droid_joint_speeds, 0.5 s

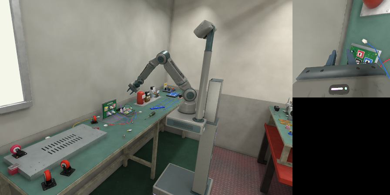R joints -26 35 -31 109 -24 -5 -70, 705 -20 201, 69 -18 -70, -72 -28 -64, 33. Torso joints 604. Base. Camera -298 1441 658, 46 -84 -28, -87 -49 6

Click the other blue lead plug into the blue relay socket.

[-0.27, 0.39, -0.43, 0.08, -0.26, -0.32, -0.64, 0.70, 0.000, 0.000, 0.000, 0.000]
